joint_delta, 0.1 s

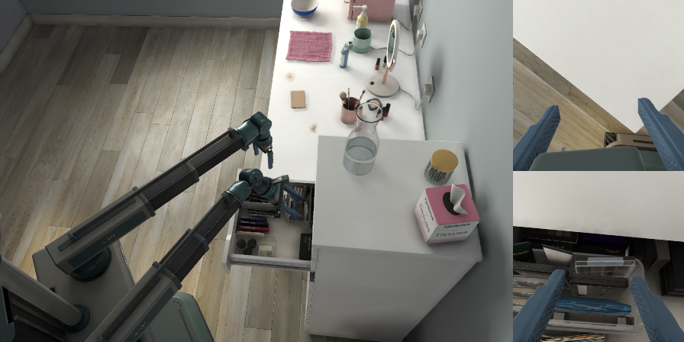R joints -27 120 152 -40 -70 -112, 789 38 72, 57 -39 -72, -56 -83 0, 67. L joints 12 169 189 -1 -90 0, 792 333 6, 0 1 -100, 21 -98 -1, 80. Torso joints 556. Camera 384 -618 1470, 20 52 -83, 89 -45 -7

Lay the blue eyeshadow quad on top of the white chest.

R500500500501499499500 T528
